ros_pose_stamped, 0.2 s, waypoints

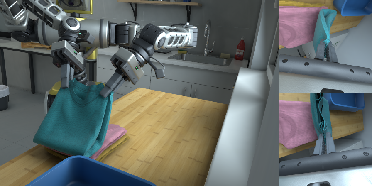R 480 44 176, 68 6 -73, 69 -38 61, 7. L 545 161 176, 32 -60 -73, 70 -37 62, 7. Base. Camera 1165 185 386, -94 10 -31, 9 99 6
right_pose: {position: {x: 0.4802, y: 0.0435, z: 0.1761}, orientation: {x: 0.766, y: 0.528, z: 0.319, w: 0.181}}
right_gripper: {position: 0.0069}
left_pose: {position: {x: 0.5447, y: 0.1612, z: 0.1760}, orientation: {x: 0.827, y: 0.424, z: 0.007, w: 0.368}}
left_gripper: {position: 0.0074}
base: {forward: 0.0000, left: 0.0000, turn_left: 0.000}

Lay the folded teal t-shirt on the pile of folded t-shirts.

right_pose: {position: {x: 0.4611, y: 0.0552, z: 0.1561}, orientation: {x: 0.754, y: 0.530, z: 0.330, w: 0.203}}
right_gripper: {position: 0.0054}
left_pose: {position: {x: 0.5256, y: 0.1729, z: 0.1460}, orientation: {x: 0.825, y: 0.419, z: 0.017, w: 0.379}}
left_gripper: {position: 0.0047}
base: {forward: 0.0000, left: 0.0000, turn_left: -0.001}
